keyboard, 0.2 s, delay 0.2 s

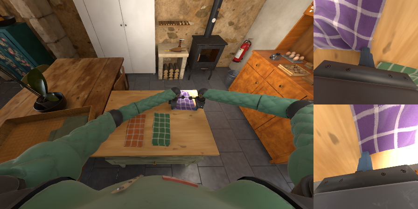R 372 815 617, 0 100 1, 0 -1 100, 0. L 146 812 626, 0 100 0, 0 0 -100, 0. Base. Head 0 50. Camera 1608, 0 77 64, 100 0 0

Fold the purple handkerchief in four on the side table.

R> r5 L> r4
